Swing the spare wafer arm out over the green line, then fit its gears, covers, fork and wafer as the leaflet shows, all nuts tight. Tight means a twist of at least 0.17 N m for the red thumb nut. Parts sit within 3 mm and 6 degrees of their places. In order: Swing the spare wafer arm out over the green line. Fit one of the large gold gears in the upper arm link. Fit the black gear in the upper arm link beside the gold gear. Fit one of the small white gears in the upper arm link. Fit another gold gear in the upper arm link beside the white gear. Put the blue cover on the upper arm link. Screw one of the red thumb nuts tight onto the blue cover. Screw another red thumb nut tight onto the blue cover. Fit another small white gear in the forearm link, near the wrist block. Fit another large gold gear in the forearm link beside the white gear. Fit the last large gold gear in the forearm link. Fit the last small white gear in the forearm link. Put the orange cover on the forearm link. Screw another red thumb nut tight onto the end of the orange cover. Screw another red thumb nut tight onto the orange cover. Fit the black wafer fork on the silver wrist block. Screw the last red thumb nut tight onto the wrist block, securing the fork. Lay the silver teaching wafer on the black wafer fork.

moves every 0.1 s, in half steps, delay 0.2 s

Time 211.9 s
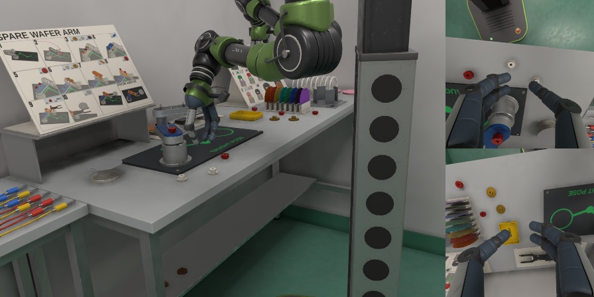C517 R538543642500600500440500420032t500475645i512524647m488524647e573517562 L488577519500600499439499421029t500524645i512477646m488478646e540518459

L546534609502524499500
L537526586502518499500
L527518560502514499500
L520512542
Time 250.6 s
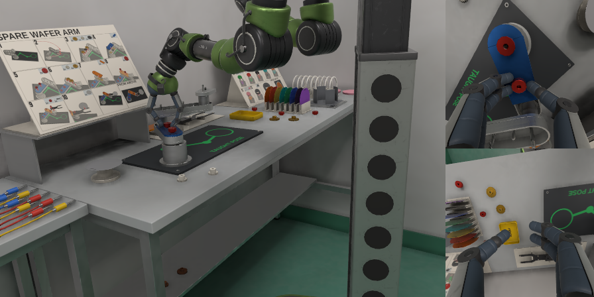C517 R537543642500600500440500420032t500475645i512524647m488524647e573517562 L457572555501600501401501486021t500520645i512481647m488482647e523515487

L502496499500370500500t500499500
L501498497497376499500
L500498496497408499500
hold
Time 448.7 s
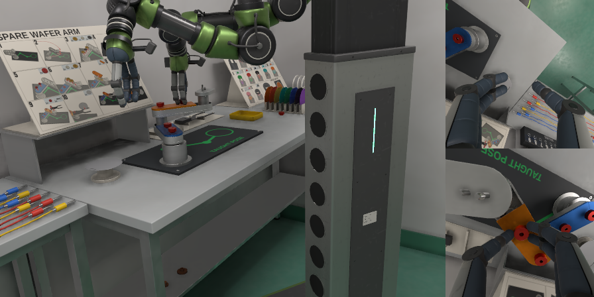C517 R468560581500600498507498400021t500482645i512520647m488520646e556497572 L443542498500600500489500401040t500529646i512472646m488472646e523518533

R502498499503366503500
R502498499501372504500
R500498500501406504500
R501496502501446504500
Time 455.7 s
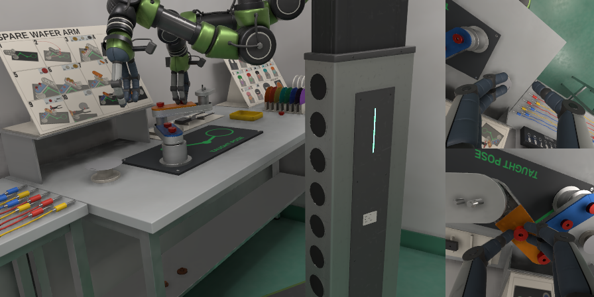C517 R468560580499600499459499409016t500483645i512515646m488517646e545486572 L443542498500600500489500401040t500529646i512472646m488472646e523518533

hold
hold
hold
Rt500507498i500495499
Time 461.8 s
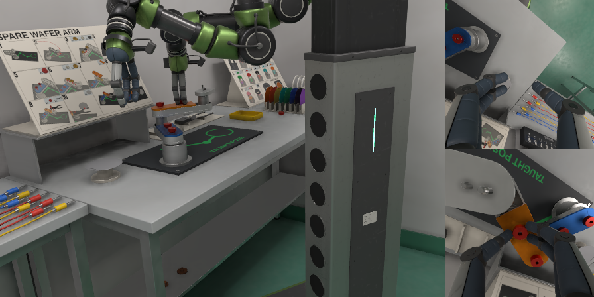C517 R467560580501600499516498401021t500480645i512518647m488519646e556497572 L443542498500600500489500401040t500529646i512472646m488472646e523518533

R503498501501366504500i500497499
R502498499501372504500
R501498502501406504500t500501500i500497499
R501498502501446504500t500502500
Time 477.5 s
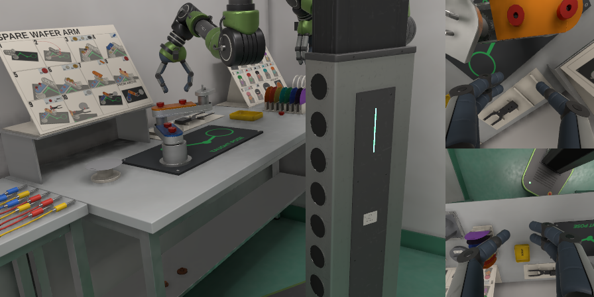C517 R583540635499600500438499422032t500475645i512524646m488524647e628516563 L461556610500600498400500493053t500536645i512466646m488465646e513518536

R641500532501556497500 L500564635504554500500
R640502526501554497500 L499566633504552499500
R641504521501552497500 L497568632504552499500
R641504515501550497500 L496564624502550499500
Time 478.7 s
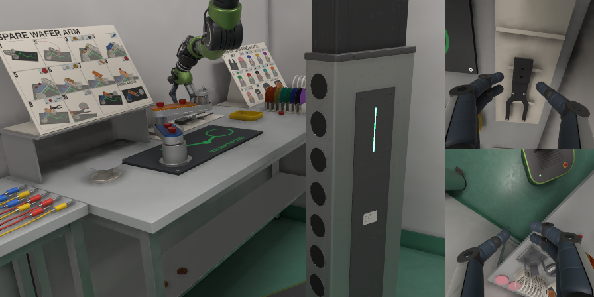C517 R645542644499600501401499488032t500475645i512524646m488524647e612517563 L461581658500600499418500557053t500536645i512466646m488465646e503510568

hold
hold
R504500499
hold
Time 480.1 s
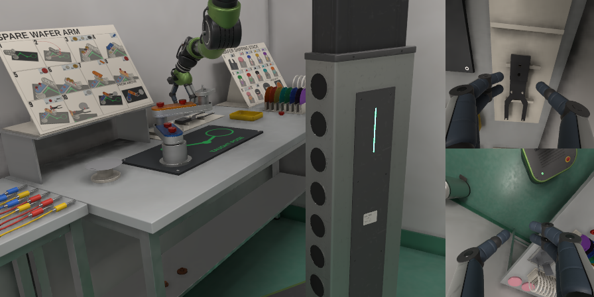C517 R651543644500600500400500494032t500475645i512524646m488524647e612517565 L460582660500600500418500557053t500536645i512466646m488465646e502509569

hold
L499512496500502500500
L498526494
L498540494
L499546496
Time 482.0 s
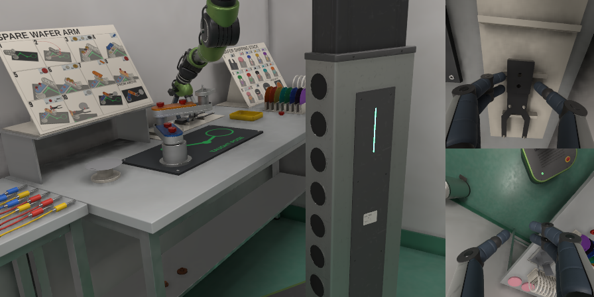C517 R651543644500600500400500494032t500475645i512524646m488524647e612517565 L460593659500600500419500558044t500531646i512470647m488470646e501508572

Lt500495500i500505500m500504500
Lt500500499i500499500m500504500
Lt500497499i500502499m500502500
Lt500491497i500507498m500505499
Lt500484495i500512497m500509497
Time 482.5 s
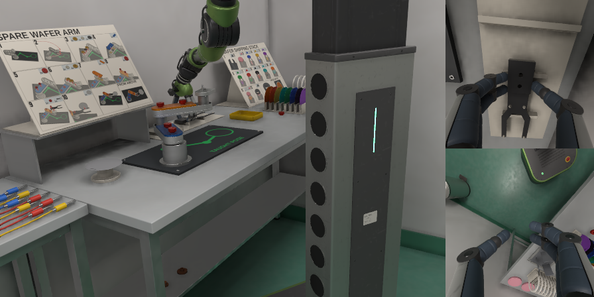C517 R651543644500600500400500494032t500475645i512524646m488524647e612517565 L460593659500600500419500558038t500528645i512473647m488473647e501508572

Lt500484495i500512497m500511497
L499496498
L499482498t500486496i500513497
L500466496
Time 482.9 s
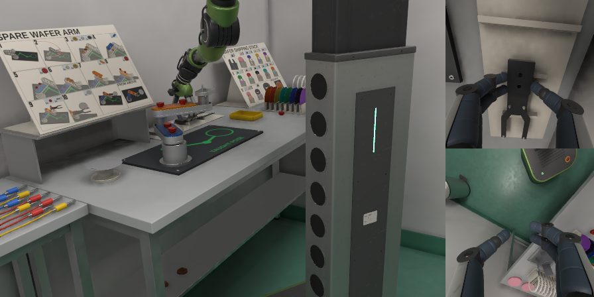C517 R651543644500600500400500494032t500475645i512524646m488524647e612517565 L460593659500600500419500558035t500525644i512474646m488474646e501508572

L504446488
L510432475501498502500
L515424456501496502500
L521422438500494500500
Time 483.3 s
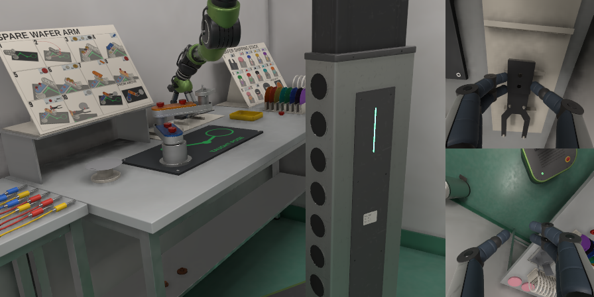C517 R651543644500600500400500494032t500475645i512524646m488524647e612517565 L460586658500600500418500558034t500525644i512474646m488474646e502510568

L526420424500492500500
L528420412500492500500
L532418404500490500500
L534416397499490498500
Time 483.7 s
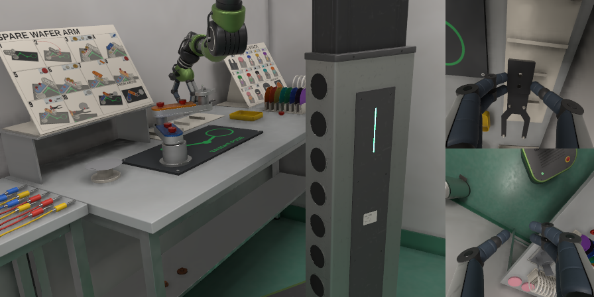C517 R651543644500600500400500494032t500475645i512524646m488524647e612517565 L464574648499600501416499555034t500525644i512474646m488474646e507515555

L537412390499488498500
L539410384499488498500
L541408377497486499500
L543408372498486501500
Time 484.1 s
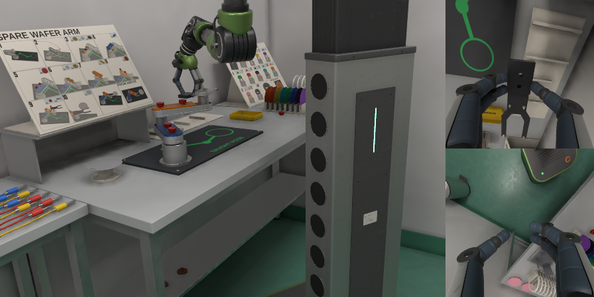C517 R651543644500600500400500494032t500475645i512524646m488524647e612517565 L470560631500600501413499550034t500525644i512474646m488474646e512518540

L547412366498484501500
L551420365500484500500
L551434369499484498500
L547450377499486498500
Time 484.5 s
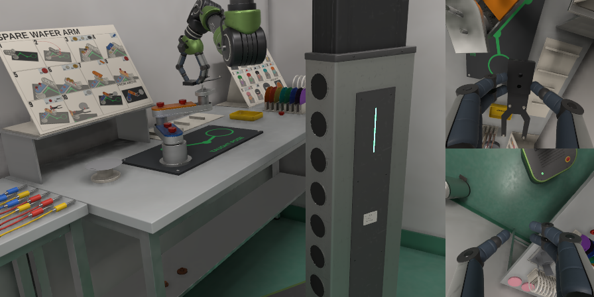C517 R651543644500600500400500494032t500475645i512524646m488524647e612517565 L477547611499600501410499543034t500525644i512474646m488474646e517518524

L538472398497488499500
L529492420
L519508448
L512516470
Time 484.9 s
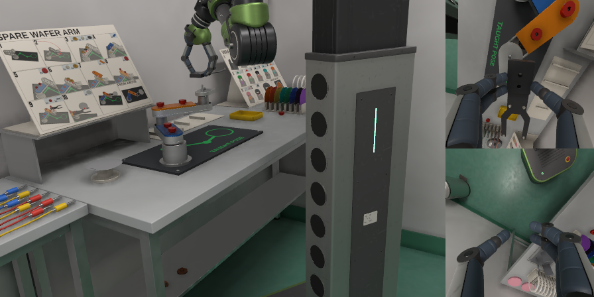C517 R651543644500600500400500494032t500475645i512524646m488524647e612517565 L484541594499600501407499536034t500525644i512474646m488474646e521515509

L505516485500498500500
L503512492
L501506497
hold
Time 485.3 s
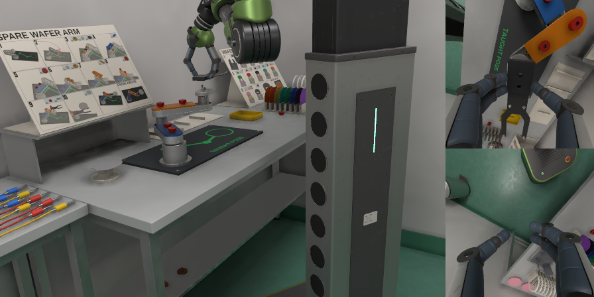C517 R651543644500600500400500494032t500475645i512524646m488524647e612517565 L485543590499600500406499535034t500525644i512474646m488474646e522514504

hold
Lt500487497m500512497
hold
hold
hold
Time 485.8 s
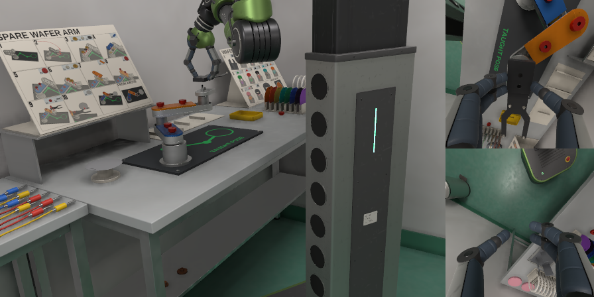C517 R651543644500600500400500494032t500475645i512524646m488524647e612517565 L485543590499600500406499535035t500526645i512474646m488474646e522514504

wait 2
L501502497
L504504499499498498500
L504508500
L504510500
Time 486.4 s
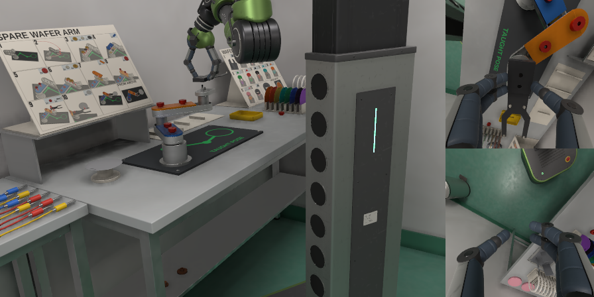C517 R651543644500600500400500494032t500475645i512524646m488524647e612517565 L485544590499600500406499535035t500526645i512474646m488474646e522514504

L502512499
L501512497
L501512497
L501512497
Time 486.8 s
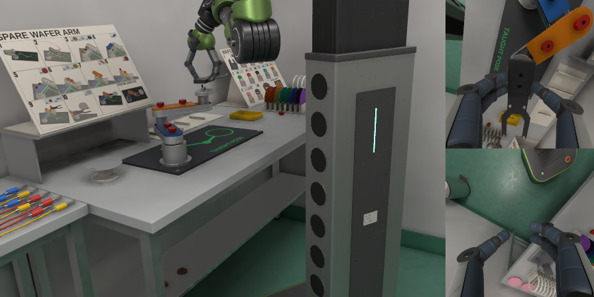C517 R651543644500600500400500494032t500475645i512524646m488524647e612517565 L486545590500600500406500534035t500526645i512474646m488474646e522514504

L501512497
L499512498
L499512498
L499514498
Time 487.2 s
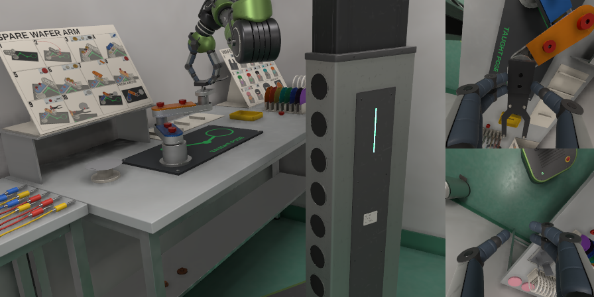C517 R651543644500600500400500494032t500475645i512524646m488524647e612517565 L486547590500600500406500534035t500526645i512474646m488474646e522514503

L499514498
L501514497
L499498498
L499496498
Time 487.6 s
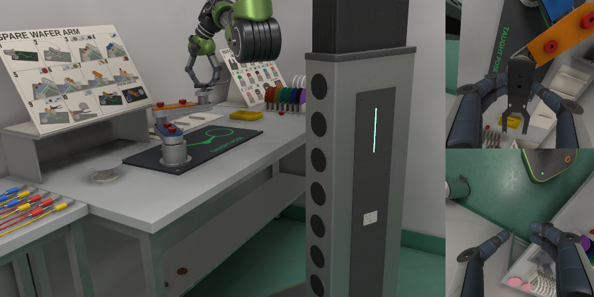C517 R651543644500600500400500494032t500475645i512524646m488524647e612517565 L486549590500600500406500534034t500526645i512474646m488474646e522514503

L499496498
hold
hold
hold
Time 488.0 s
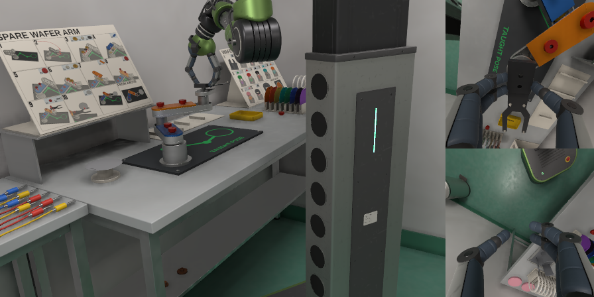C517 R651543644500600500400500494032t500475645i512524646m488524647e612517565 L486549590500600500406500534035t500526645i512474646m488474646e522514503

hold
L499500498
hold
L499502496500498500500
hold
L500502496500496500500
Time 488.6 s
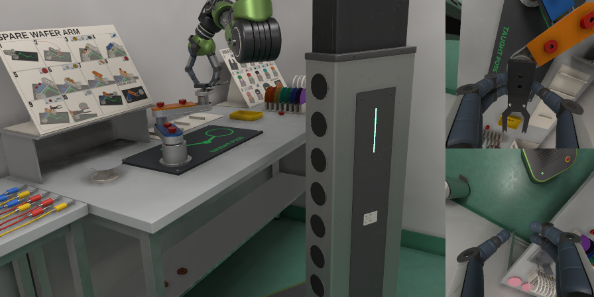C517 R651543644500600500400500494032t500475645i512524646m488524647e612517565 L486549590500600500406500534035t500526645i512474646m488474646e522514503

L501502497
hold
L501500497500500500500
L502500499500502500500
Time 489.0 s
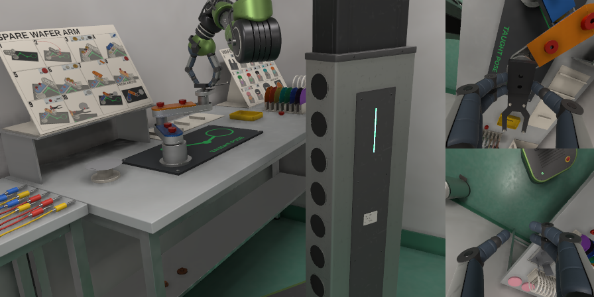C517 R651543644500600500400500494032t500475645i512524646m488524647e612517565 L486549590500600500405500533034t500526645i512475646m488474646e522514503

L500500500500504500500
L499502498502506499500
L497500499
hold
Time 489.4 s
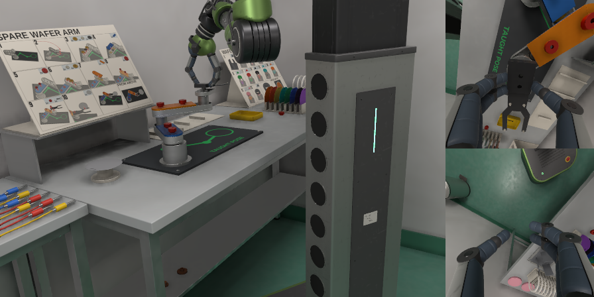C517 R651543644500600500400500494032t500475645i512524646m488524647e612517565 L486549590500600500406500534034t500526645i512474646m488474646e522514503

L499500496
L499502496500500500500
L499502498500498500500
hold
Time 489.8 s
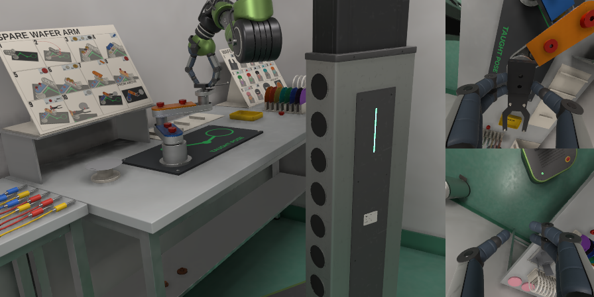C517 R651543644500600500400500494032t500475645i512524646m488524647e612517565 L486549590500600500406500535034t500526645i512474646m488474646e522514503

hold
L501500497
hold
hold
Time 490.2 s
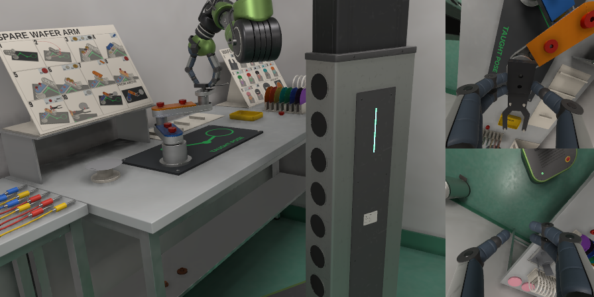C517 R651543644500600500400500494032t500475645i512524646m488524647e612517565 L486549590500600500406500534034t500526645i512474646m488474646e522514503

hold
L499502496
hold
L499500496500498500500
L499500496500496500500
L500502496
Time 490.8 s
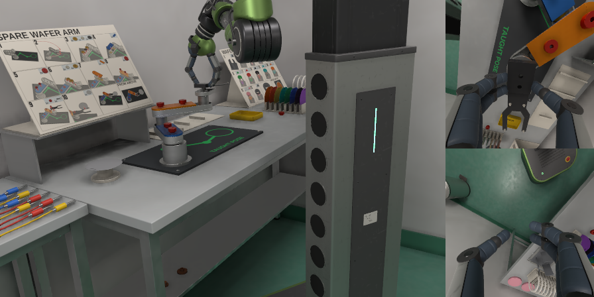C517 R651543644500600500400500494032t500475645i512524646m488524647e612517565 L486549590500600500406500534034t500526645i512474646m488474646e522514503

hold
L503502497
L503500497500502500500
L502500499
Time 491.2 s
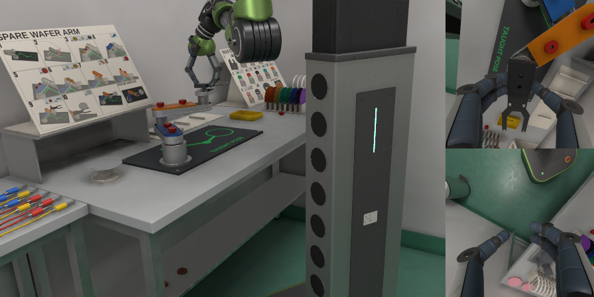C517 R651543644500600500400500494032t500475645i512524646m488524647e612517565 L486549590500600500406500533034t500526645i512475646m488474646e522514503

L502500499500504500500
L500502500500504500500
hold
L498500501
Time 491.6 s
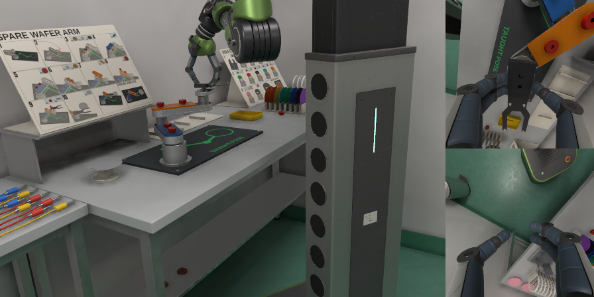C517 R651543644500600500400500494032t500475645i512524646m488524647e612517565 L486549590500600500406500534034t500526645i512475646m488474646e522514503

L497500499
hold
L497500497500498500500
L497500497500496500500
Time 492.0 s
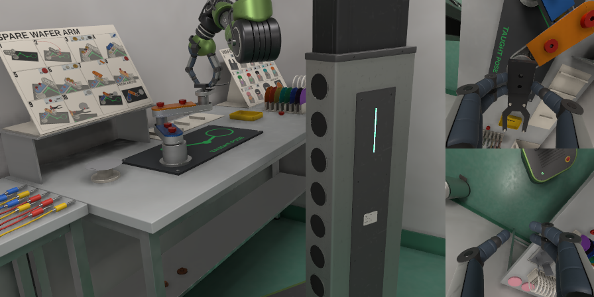C517 R651543644500600500400500494032t500475645i512524646m488524647e612517565 L486549590500600500406500535035t500526645i512474646m488474646e522514503

L499500496
L500502496i500512497m500512496
L501502497
L501502497
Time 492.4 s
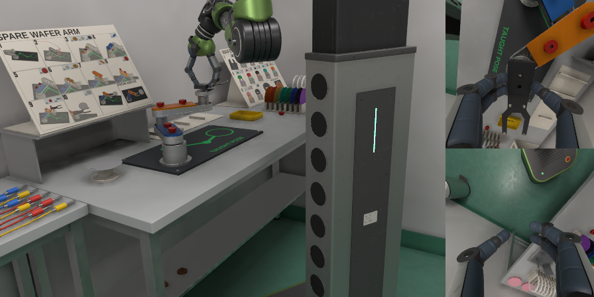C517 R651543644500600500400500494032t500475645i512524646m488524647e612517565 L485549590500600500406500534035t500526645i512474646m488474646e522514503

hold
hold
L501500497
L501504497500502500500
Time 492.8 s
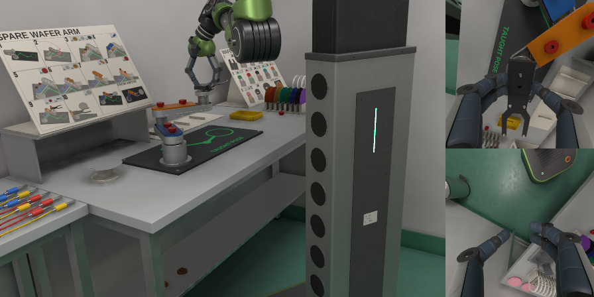C517 R651543644500600500400500494032t500475645i512524646m488524647e612517565 L486550590500600500406500534034t500526645i512474646m488474646e522514503

L501508497
L499510498
L499510498
hold
hold
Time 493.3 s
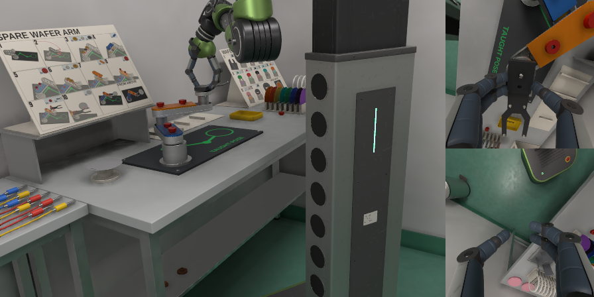C517 R651543644500600500400500494032t500475645i512524646m488524647e612517565 L486551590500600499406500534034t500526645i512474646m488474646e522513502

hold
L499502498t500490498i500508498m500508498
Lt500497499i500502499m500502499
Lt500501500i500499500m500499500
Lt500502500i500498500m500498500
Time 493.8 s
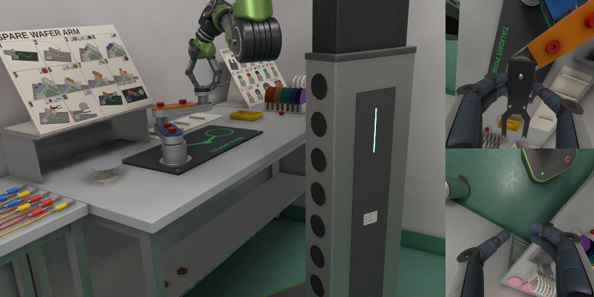C517 R651543644500600500400500494032t500475645i512524646m488524647e612517565 L486552590500600500406500534035t500527645i512474646m488474646e522513502

Lt500503500i500496500m500497500
Lt500505500i500495500m500496500
Lt500505500i500495500m500495500
hold
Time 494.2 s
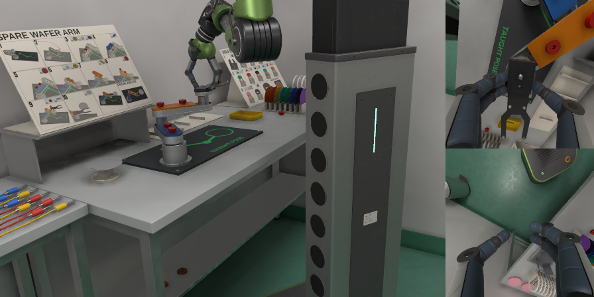C517 R651543644500600500400500494032t500475645i512524646m488524647e612517565 L486552590500600499406500534041t500529645i512471646m488472646e522513502

Lm500498501
hold
L502494499
L501478497
L502460499
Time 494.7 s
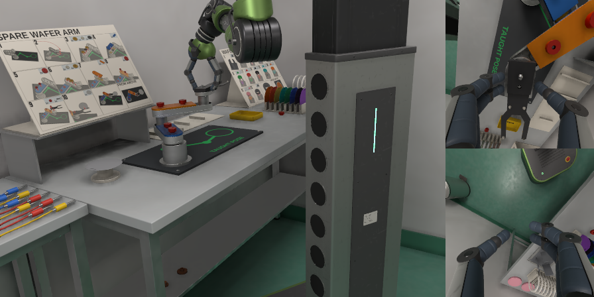C517 R651543644500600500400500494032t500475645i512524646m488524647e612517565 L486552590500600500406500534049t500534645i512468646m488467647e522513502

L509444501500502500500
L521440505500506500500
L545456513500516500500
L568478521500524500500
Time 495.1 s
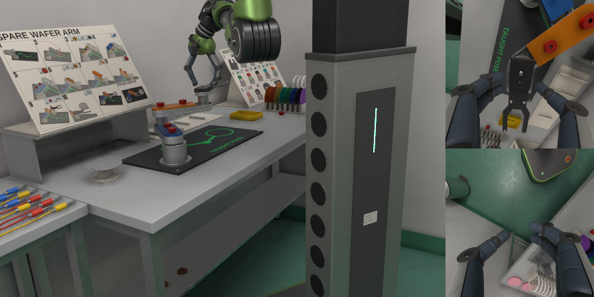C517 R651543644500600500400500494032t500475645i512524646m488524647e612517565 L486546590500600500406500535049t500534645i512468646m488467647e521514504

L593498531500532500500
L610512535500536500500
L612518536502538499500
L605520533502536499500
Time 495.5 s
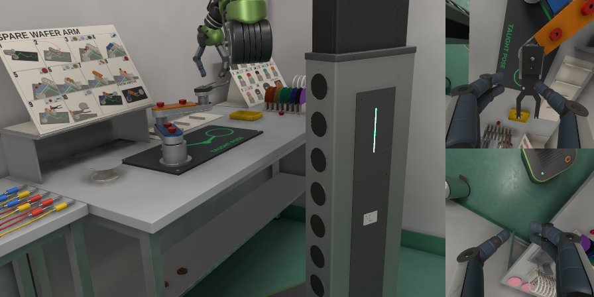C517 R651543644500600500400500494032t500475645i512524646m488524647e612517565 L497542594499600500412500547049t500534645i512468646m488467647e515514505

L587518527501530497500
L570514520499524498500
L553510516499518498500
L538506511499512498500
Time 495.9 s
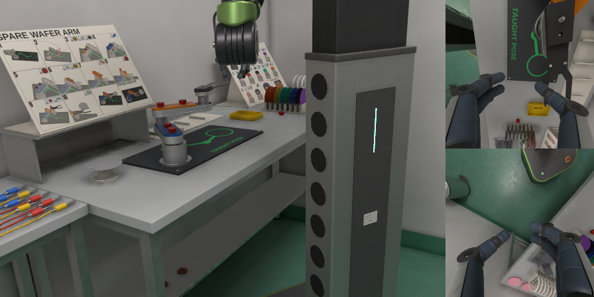C517 R651543644500600500400500494032t500475645i512524646m488524647e612517565 L513545600499600500422499562049t500534645i512468646m488467647e510515508

hold
L511502500
L504502499502502499500
hold
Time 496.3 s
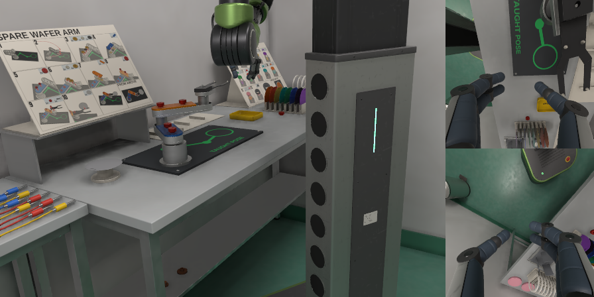C517 R651543644500600500400500494032t500475645i512524646m488524647e612517565 L519546602499600500426500567049t500534645i512468646m488467647e509516511

hold
hold
hold
B499496505
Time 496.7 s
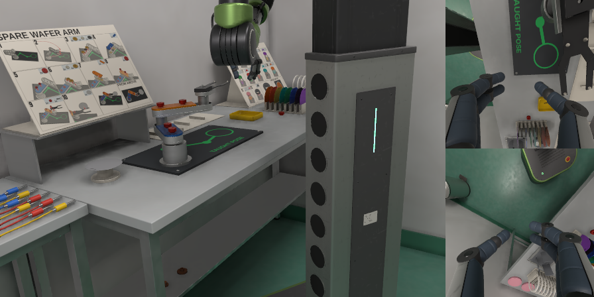C517 R651543644500600500400500494032t500475645i512524646m488524647e612517565 L519547602500600500426499568049t500534645i512468646m488467647e509516510

B497488513
B495480521
B493472529
L511496500 B492465537
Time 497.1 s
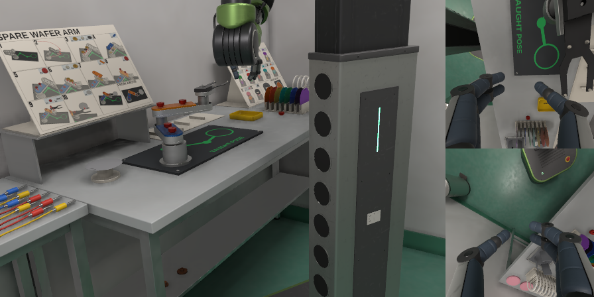C517 R650542647500600500400500491032t500475645i512524646m488524647e616517568 L520547600500600500424500565049t500534645i512468646m488467647e515516509

B491458544
B490452550
B488447556
B488443562
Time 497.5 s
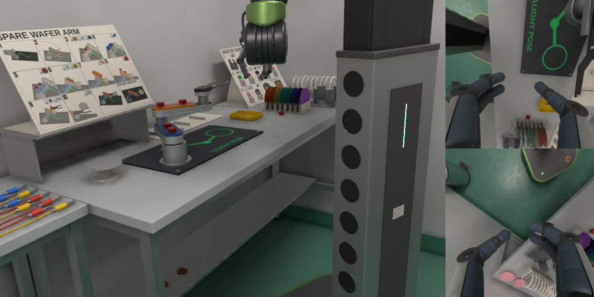C517 R654542660500600500402500478032t500475645i512524646m488524647e628517577 L531546597500600501417499555049t500534645i512468646m488467647e536516506

B488439566
B487435569
B486433570
B487433571
